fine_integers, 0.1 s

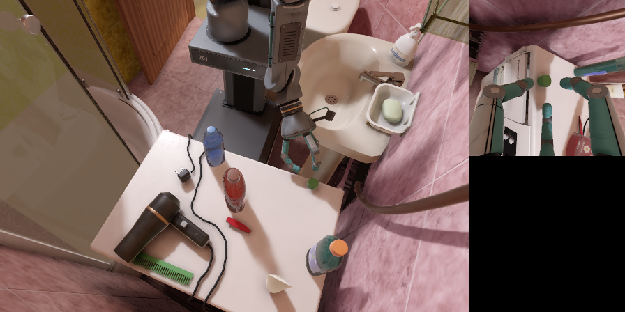R 487 397 52, 60 55 -58, 80 -44 41, 50, tips 0 -33 147, 29 16 146, -29 17 146. Camera 876 327 741, -44 -18 -88, -34 94 -2
48677,39700,5157,-21784,-16011,-13950,5034,0,-3282,14661,2852,1628,14625,-2911,1729,14618

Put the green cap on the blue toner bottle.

50658,41221,4114,-21787,-16019,-13941,5056,0,-3281,14666,2835,1620,14611,-2888,1706,14610
